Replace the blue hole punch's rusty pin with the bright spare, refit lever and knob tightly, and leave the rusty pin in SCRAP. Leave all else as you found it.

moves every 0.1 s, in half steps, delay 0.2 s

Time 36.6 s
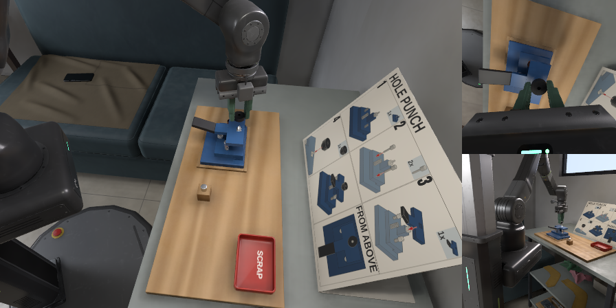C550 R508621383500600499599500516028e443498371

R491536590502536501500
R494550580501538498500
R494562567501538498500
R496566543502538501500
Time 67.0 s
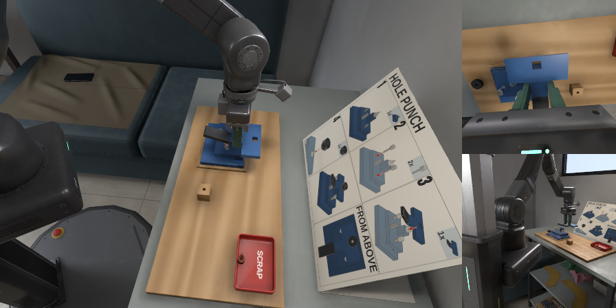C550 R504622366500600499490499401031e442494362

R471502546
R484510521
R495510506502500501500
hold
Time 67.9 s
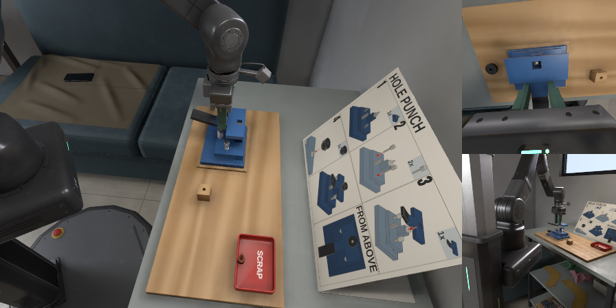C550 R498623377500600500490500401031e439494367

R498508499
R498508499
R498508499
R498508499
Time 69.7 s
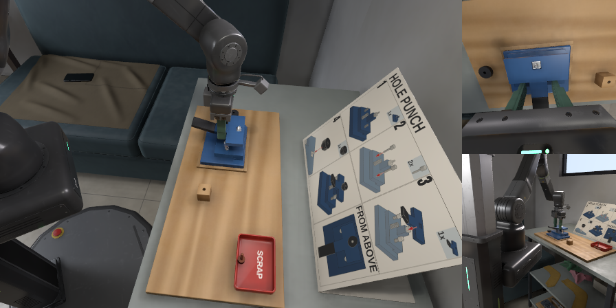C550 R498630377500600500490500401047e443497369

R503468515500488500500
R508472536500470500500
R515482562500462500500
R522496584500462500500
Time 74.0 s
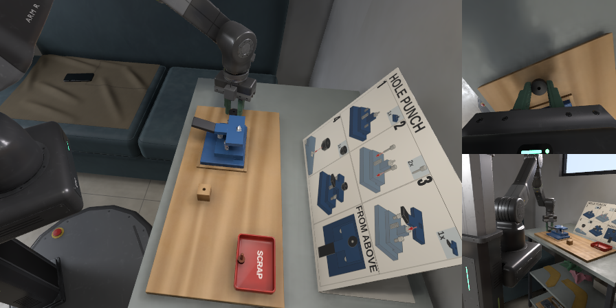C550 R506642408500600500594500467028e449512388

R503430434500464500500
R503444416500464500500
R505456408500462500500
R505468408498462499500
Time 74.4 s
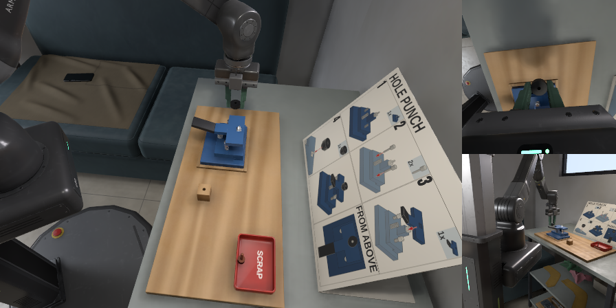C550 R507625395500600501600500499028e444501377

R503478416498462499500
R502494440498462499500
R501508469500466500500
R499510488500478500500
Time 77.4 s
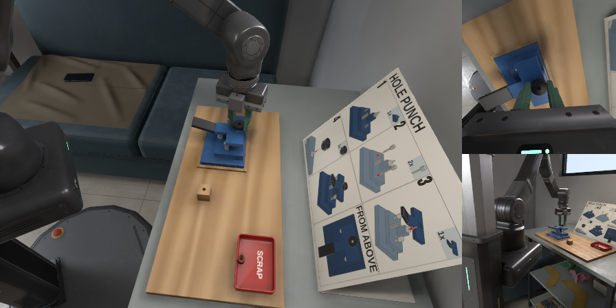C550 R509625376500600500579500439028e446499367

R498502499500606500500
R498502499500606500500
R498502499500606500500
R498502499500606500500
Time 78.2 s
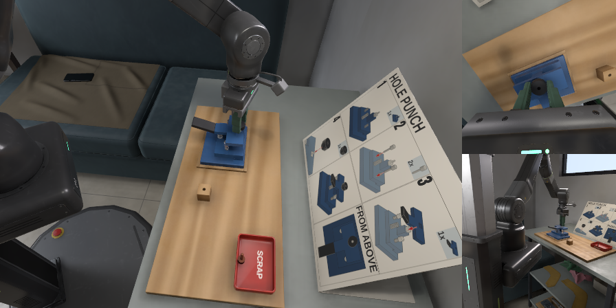C550 R509626376500600499443500418028e446499368

R498502499500608500500
R498502499500606500500
R498502499500606500500
R498502499500606500500
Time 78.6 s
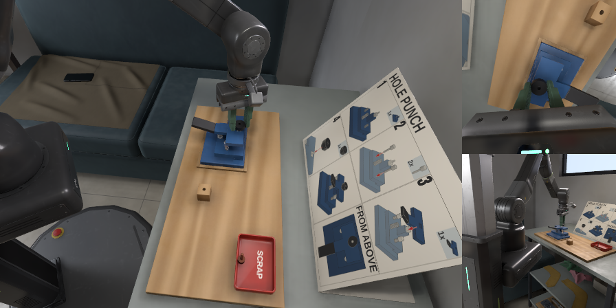C550 R509626376500600500400500496028e446499368

R498502499500606500500
R498502499500606500500
R498502499500598500510
R498502499500562500500
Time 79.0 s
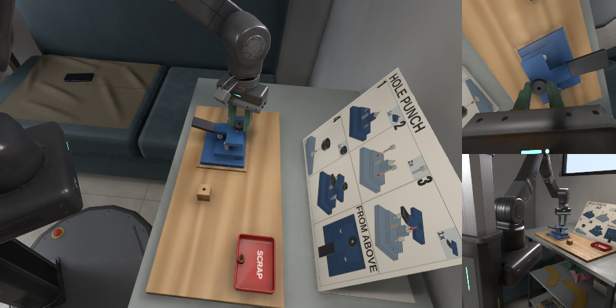C550 R509626376499600500421500562028e446499368

hold
hold
R498500499500492500500
R498498499501454498500
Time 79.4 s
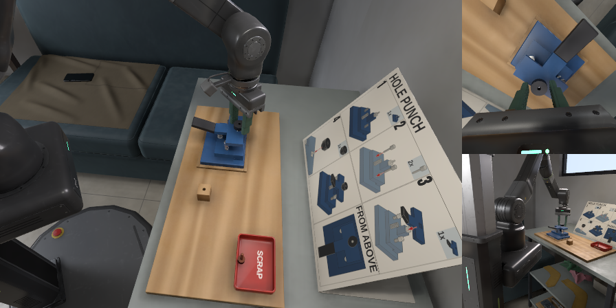C550 R509626376499600500441500581038e447500368

R498498499501414498500
R498498499498398499500
R497498501498394499500
R497498501500394500500
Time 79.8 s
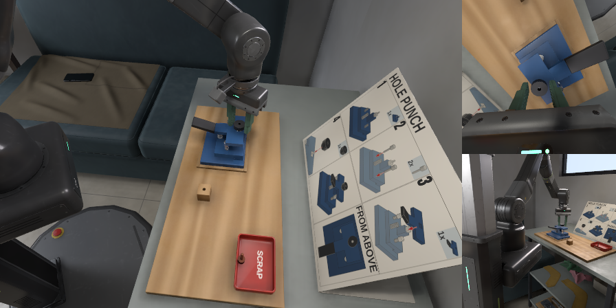C550 R509626376500600499408500538038e446499368

R498498499500394500500
R498498499500394500500
R498498499500394500500
R500498500500394500500
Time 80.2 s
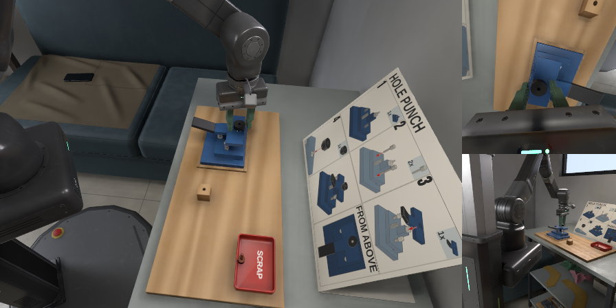C550 R509626376500600499409500459038e446499368

R500498500500394500500
R498498499500394500500
R498498499500394500500
R497498501500394500500
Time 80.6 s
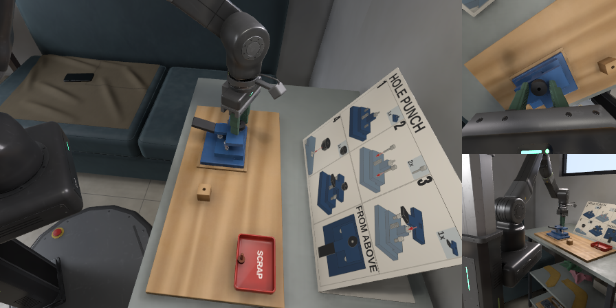C550 R509626376500600500468500405038e446499367

R497500501498394499500
R498500499498392499500
R498498499500392500500
R498498499499394502500
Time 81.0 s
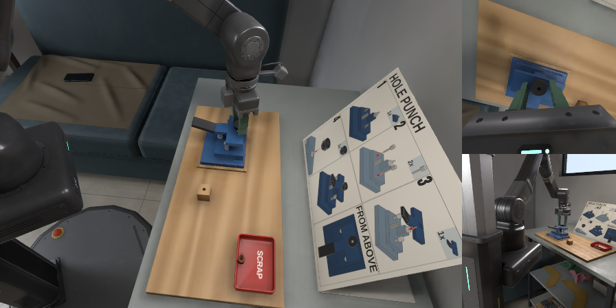C550 R509626376501600500547499412038e446499368

R498498499500394500500
R497498501500394500500
R498498499498394499500
R500498500500394500500
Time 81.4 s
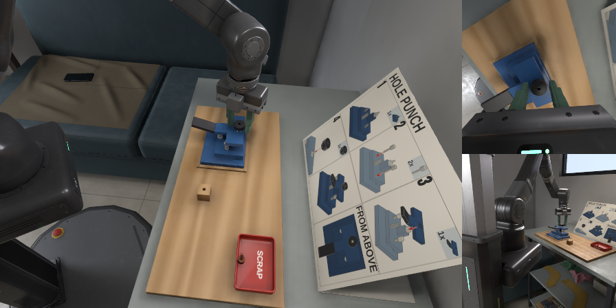C550 R509626376500600500597500474038e446499367

R497498501500394500500
R498498499500394500500
R498498499500394500500
R498500499500394500500
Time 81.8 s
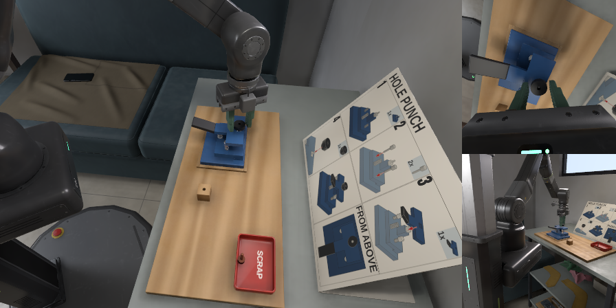C550 R509626376500600500579500561038e446499368

R497500501500394500500
R497498501500394500500
R498498499500400500479
R498498499501436498500
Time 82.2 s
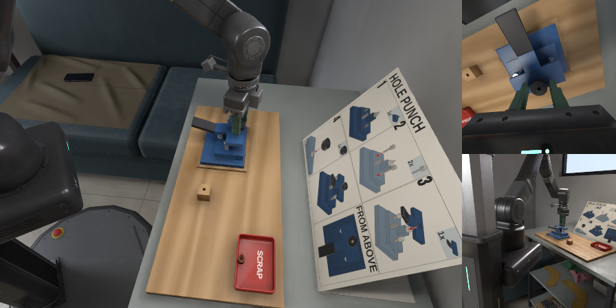C550 R509626376500600500519500598038e446499368

R498498499501474498500
hold
hold
hold
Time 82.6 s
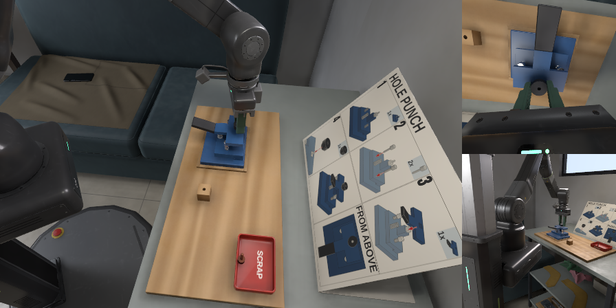C550 R509626376500600500489500599027e446499367

hold
R498498499500546500500
R498498499500592500500
R498498499500606500500
R498498499500606500500
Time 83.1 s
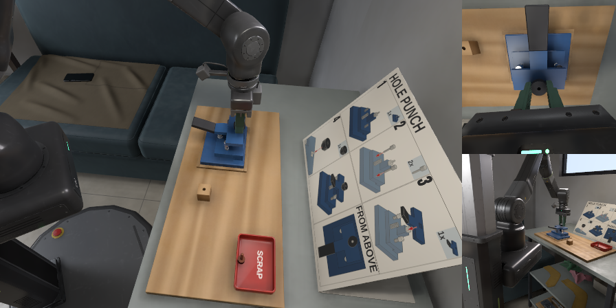C550 R509626376500600500524500597027e446499367

R498498499500606500500
R498500499500608500500
R498500499500608500500
R498500499500606500500
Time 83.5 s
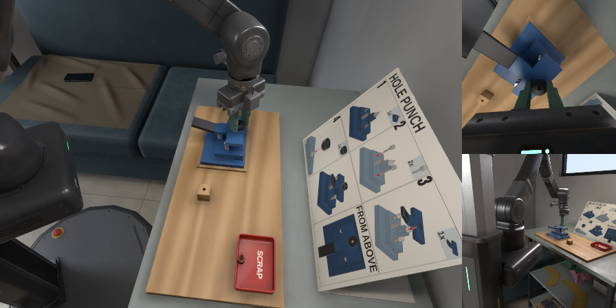C550 R509626376500600500587500549027e446499368

R498500499500606500500
R498500499500608500500
R498500499500608500500
R498500499500606500500
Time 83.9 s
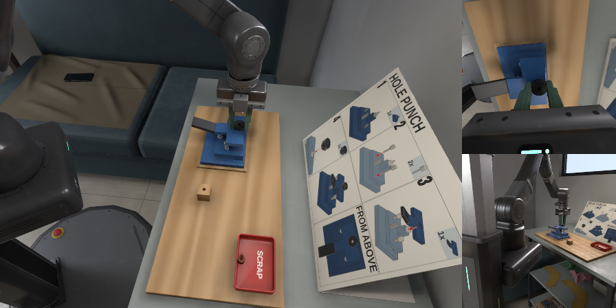C550 R509626376500600500591500459027e446499368

R498500499500606500500
R498500499500608500500
R498500499500608500500
R498500499500606500500
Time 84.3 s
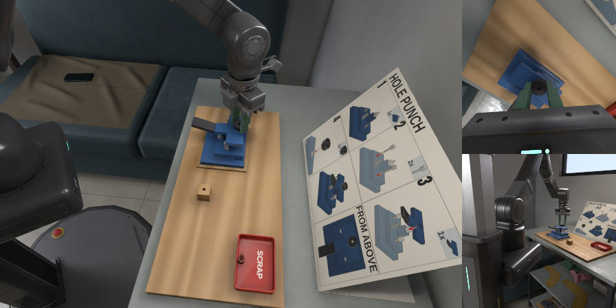C550 R509626376500600500542500409027e446499368

R498500499500606500500
R498500499500608500500
R498500499500608500500
R497500501500606500500
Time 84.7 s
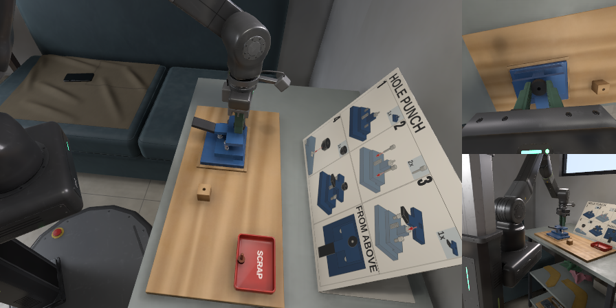C550 R509626376499600500453500412027e446499368

R497500501500606500500
R497500501500606500500
R498500499500608500500
R498500499500608500500
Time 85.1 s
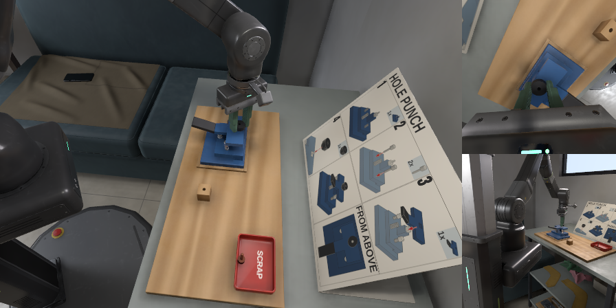C550 R509626376500600500403500474027e446499367

R498500499500606500500
R497500501500606500500
R497500501500608500500
R498500499500600500511
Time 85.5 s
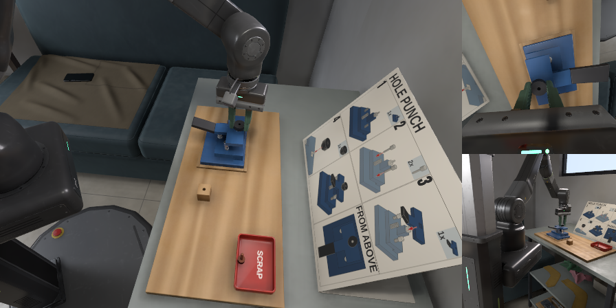C550 R509626376500600500410500544027e446499367

R498500499500560500500
R498500499500520500500
hold
R500498500500492500500
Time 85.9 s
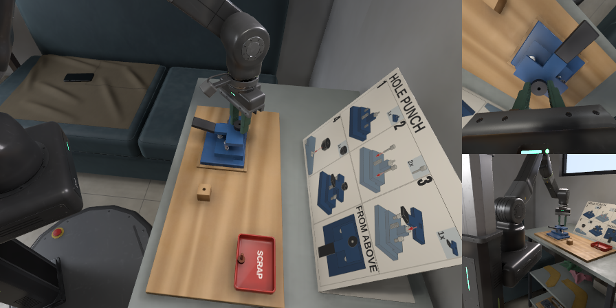C550 R509626376500600500441500581038e446499367

R499498502500454500500
R497498501500414500500
R498498499500398500500
R498498499500394500500
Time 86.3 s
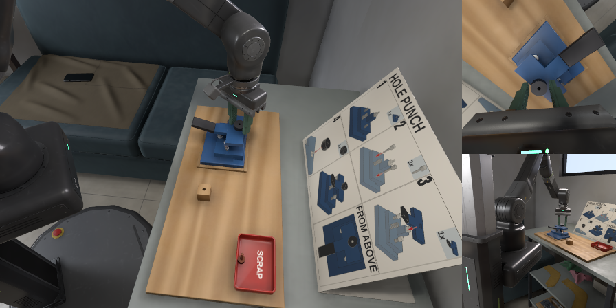C550 R509626376500600500412500548038e446499368

R498498499500394500500
R498498499500394500500
R498498499500394500500
R497500501500394500500
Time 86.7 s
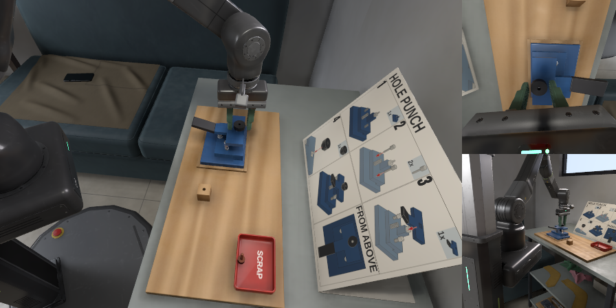C550 R509626376500600500405500468038e446499368

R497500501500394500500
R498498499500394500500
R498498499500394500500
R498498499500394500500
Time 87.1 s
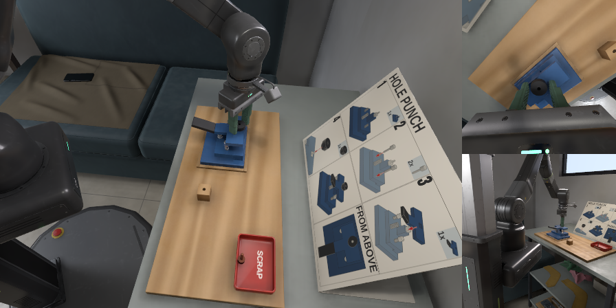C550 R509626376500600500449500414038e446499368

R498498499500392500500
R498498499500392500500
R498500499500394500500
R499500502500394500500
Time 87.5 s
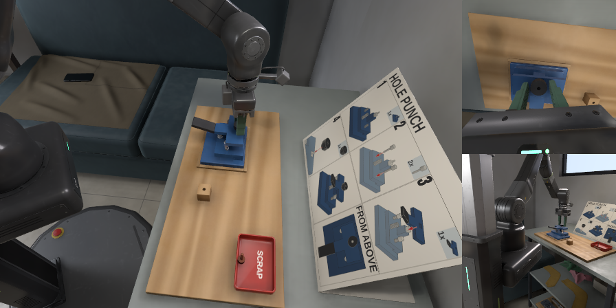C550 R509626376500600500529500404038e446499368

R499498502500394500500
R498498499500394500500
R498498499500394500500
R498498499500394500500
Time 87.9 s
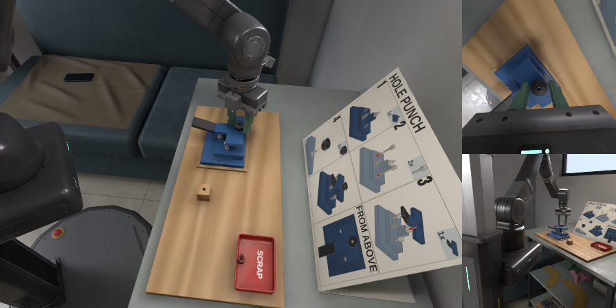C550 R509626376500600500589500455038e446499368

R498498499500394500500
R498498499500394500500
R498498499500394500500
R497500501500394500500
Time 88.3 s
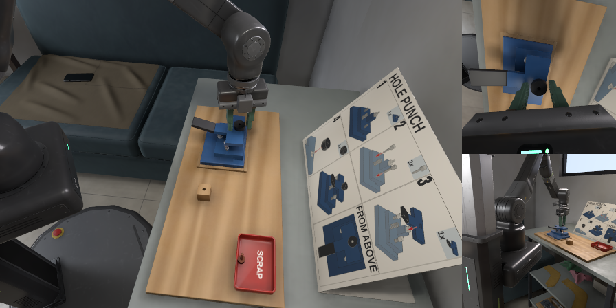C550 R509626376500600500594501535038e446499368

R497500501500394500500
R498498499500394500500
R498498499500394500500
R498498499500400500479
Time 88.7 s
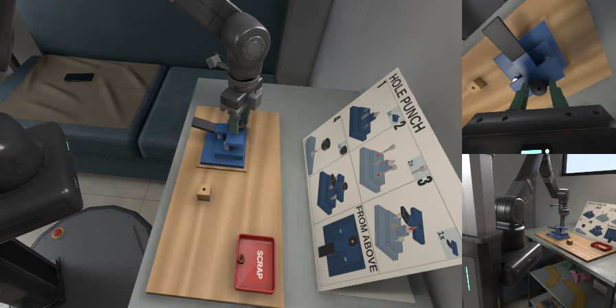C550 R509626376499600499539501592038e446499368

R498498499500436500500
R498498499501474498500
hold
hold
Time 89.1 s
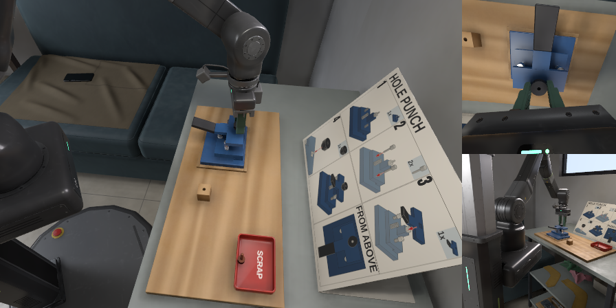C550 R509626376500600499490501599028e446499368

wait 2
R498500499500546500500
R498500499502592501500
R498500499502606501500
R498500499500606500500
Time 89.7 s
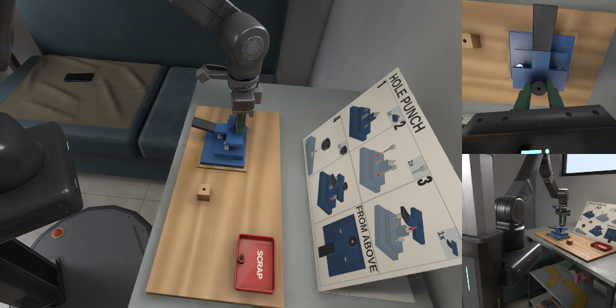C550 R509626376500600499524501597028e446499368

R498500499500606500500
R498500499500608500500
R498500499500608500500
R498500499500606500500
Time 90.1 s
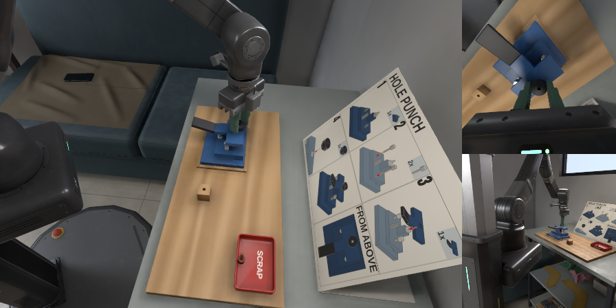C550 R509626376500600500582501558028e446499368

R498500499502606501500
R498500499502608501500
R498500499499608502500
R498500499499606502500
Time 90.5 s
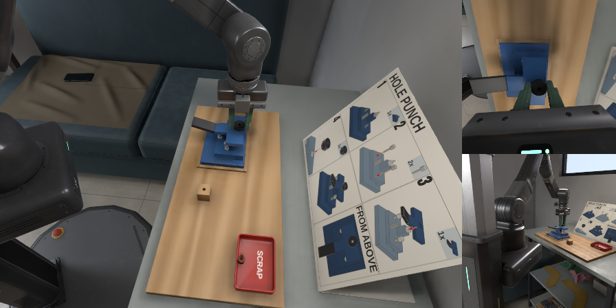C550 R509626376499600501598501479028e446499367

R497500501499606502500
R497500501500606500500
R497500501502606501500
R498500499502608501500
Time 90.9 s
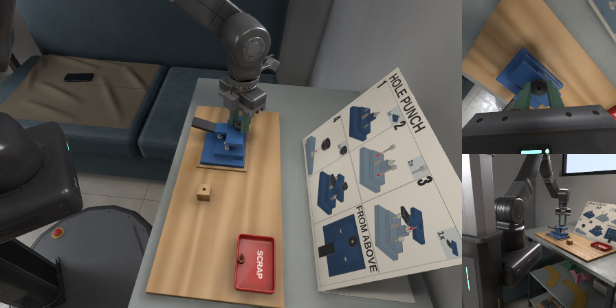C550 R509626376500600500551500414028e446499368

R498500499502608501500
R497500501502608501500
R497500501502606501500
R497500501502606501500
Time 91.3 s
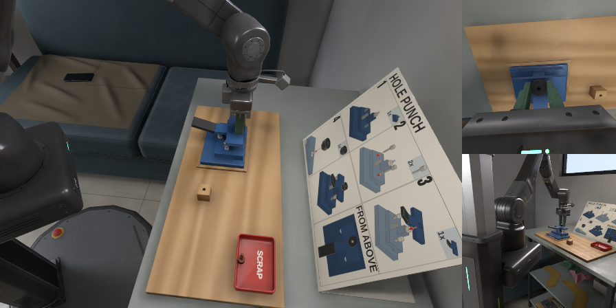C550 R509626376500600500472500404028e446499367

R497500501500608500500
R497500501500608500500
R497500501500606500500
R497500501500606500500
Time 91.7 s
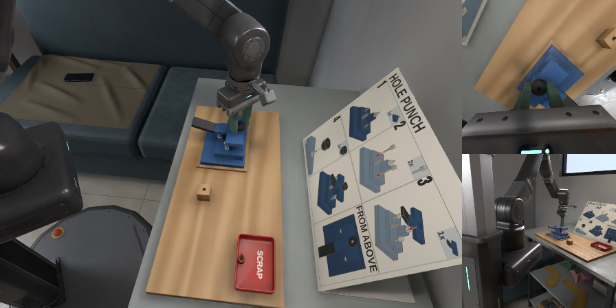C550 R509626376500600500406500465028e446499368

R498500499500608500500
R498500499500608500500
R498500499500606500500
R497500501500598500510
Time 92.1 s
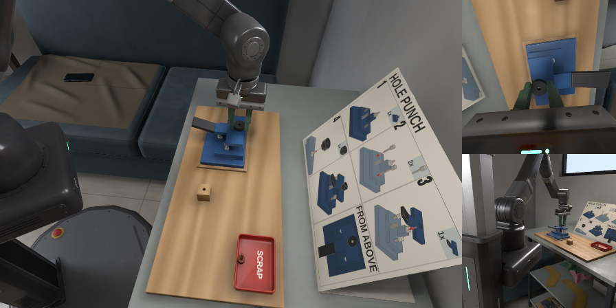C550 R509626376500600500406500535028e446499368

R497500501500562500500
hold
hold
R500498500500492500500
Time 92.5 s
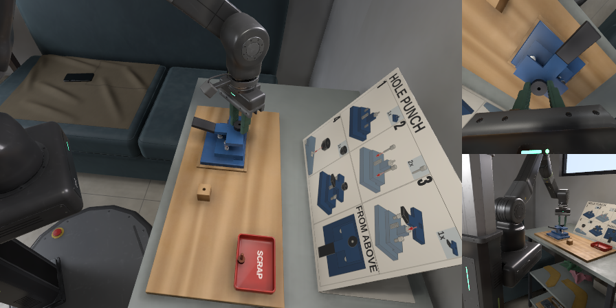C550 R509626376500600500441500581038e446499368

R500498500500454500500
R498498499500414500500
R498498499500398500500
R498498499501394498500
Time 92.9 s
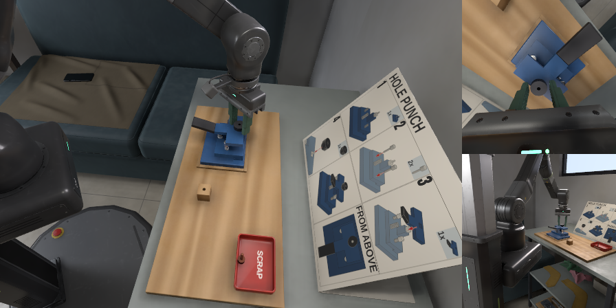C550 R509626376500600500417500556038e446499368

R498498499503394499500
R498498499500394500500
R498500499500394500500
R497500501500394500500
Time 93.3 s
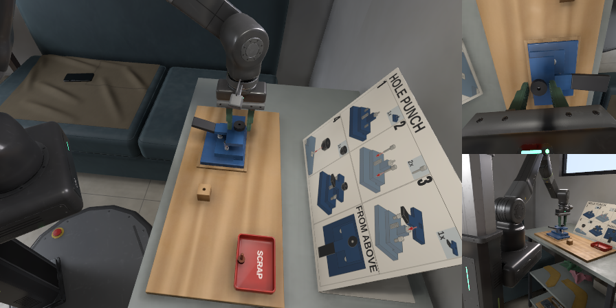C550 R509626376500600501401500489038e446499367

R498498499500394500500
R498498499500394500500
R500498500500394500500
R497498501500392500500
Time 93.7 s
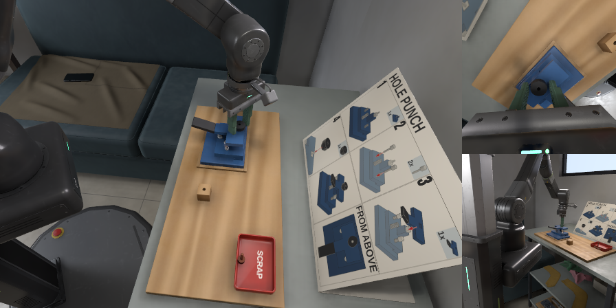C550 R509626376500600501440500420038e446499367

R497498501500392500500
R498498499501394498500
R498500499501394498500
R498500499500394500500
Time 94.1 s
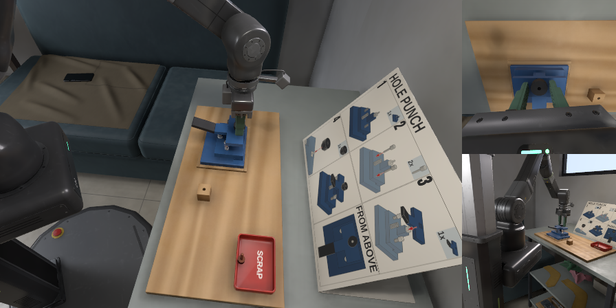C550 R509626376499600501519501402038e447499367

R498498499498394499500
R498498499499394497500
R497498501501394498500
R497498501500394500500
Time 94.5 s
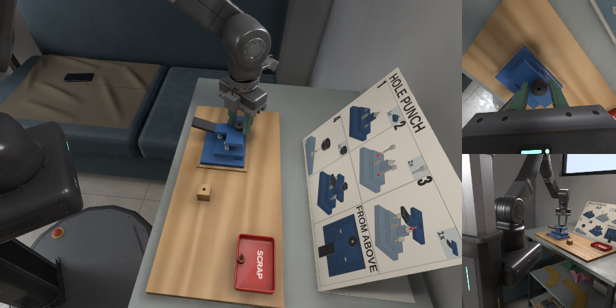C550 R509626376500600500584500446038e446499368

R498498499500394500500
R498500499500394500500
R498500499500394500500
R498498499501394498500
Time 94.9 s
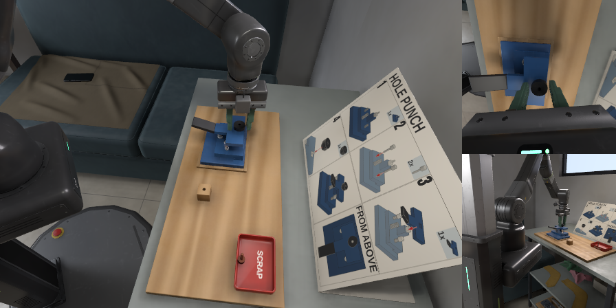C550 R509626376499600500597501525038e447500368

R498498499501394498500
R498498499501394498500
R499498502500394500500
R500498500500400500479
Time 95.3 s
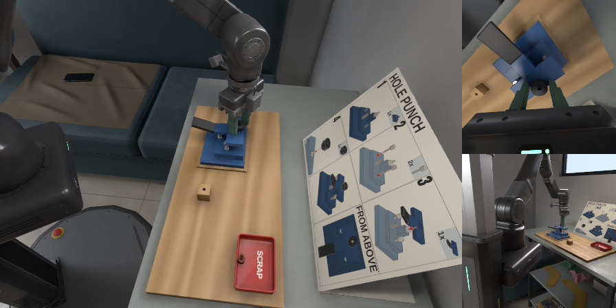C550 R509626376500600500539500592038e446499367

R498500499500436500500
R496498498500474500500
R497498501
hold
